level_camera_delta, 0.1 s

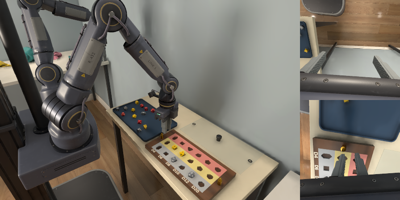R 61 514 643, 0 100 0, 63 0 78, 22. L -313 324 1130, 0 100 0, -53 0 85, 110. Base. Camera 1363, -1 49 87, 100 2 0

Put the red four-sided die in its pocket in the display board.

R494501549500483500500 L500500500 B500500500
